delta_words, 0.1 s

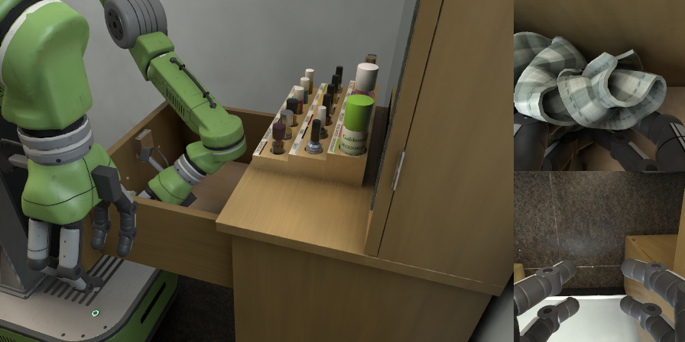R -182 352 323, 0 100 0, 30 0 95, 37, tips 19 -27 147, 18 27 147, -18 26 147, -18 -27 146. L -240 541 581, -72 64 -27, 10 48 87, 0, tips 18 5 148, 18 -7 147, -18 -8 147, -18 0 146. Base. Camera 564, 1 57 82, 100 -1 0

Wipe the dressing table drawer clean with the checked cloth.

R near 1 open 1t500500500i500500500m500500500r500500500 L left 8 down 4 near 3 tipaway 1t501464476i500543464m500545465r500458464 B500500500
